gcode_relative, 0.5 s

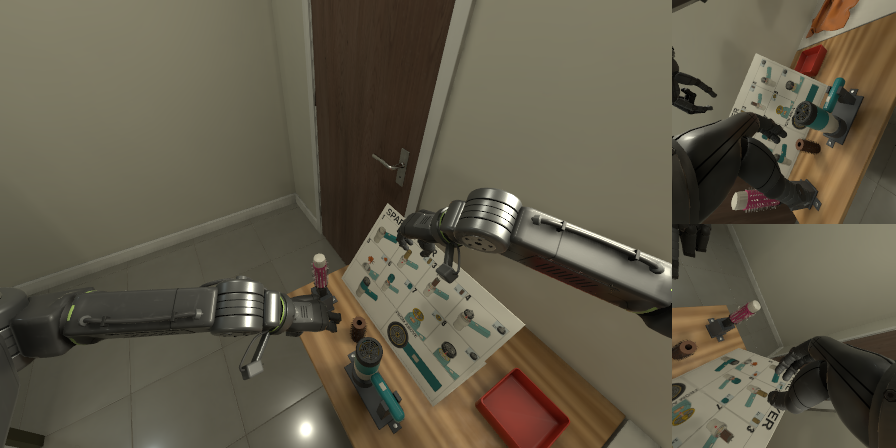R 502 -160 341, 24 -22 -95, 68 73 0, 22, tips 12 22 105, 20 57 106, 5 56 105, -8 34 55, -18 33 50. L 379 49 238, 26 5 -96, -18 98 0, 71, tips 13 2 104, 20 -81 106, 6 -81 105, -8 -34 55, -18 -33 50. Base. Camera 136 0 759, 72 1 -69, 1 -100 0

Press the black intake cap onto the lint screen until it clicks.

M2
